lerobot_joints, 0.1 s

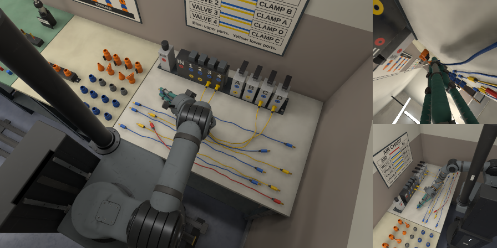R joints -9 -89 89 74 -48 -68 126, -87 522 46, -84 37 -40, 36 -16 -92, 15. Torso joints 876. Base. Camera 304 59 979, -22 35 -91, 90 43 -5
{"j1.pos": -8.5, "j2.pos": -89.3, "j3.pos": 88.7, "j4.pos": 73.6, "j5.pos": -47.7, "j6.pos": -68.5, "j7.pos": 126.5, "grip.pos": 12, "t1.pos": 876.2, "forward.pos": 0.0, "left.pos": 0.0, "turn_left.pos": 0.0}

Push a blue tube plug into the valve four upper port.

{"j1.pos": 0.0, "j2.pos": -98.7, "j3.pos": 82.5, "j4.pos": 82.4, "j5.pos": -38.3, "j6.pos": -68.0, "j7.pos": 122.8, "grip.pos": 0, "t1.pos": 876.2, "forward.pos": 0.0, "left.pos": 0.0, "turn_left.pos": 0.0}
